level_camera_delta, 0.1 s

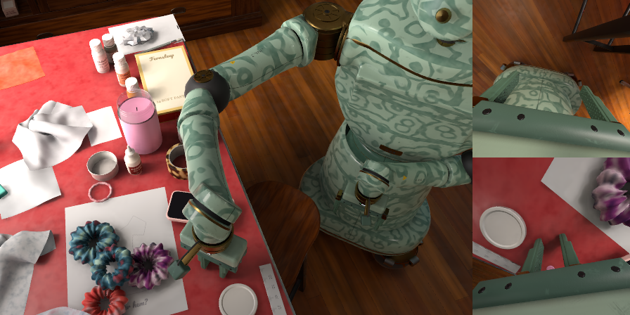R -37 803 325, -2 100 -3, -89 0 45, 30. L 349 1094 592, 0 100 0, -90 0 45, 110. Camera 1578, 0 81 59, 100 -1 0

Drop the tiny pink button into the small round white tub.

R500500500500500500500 L500500500
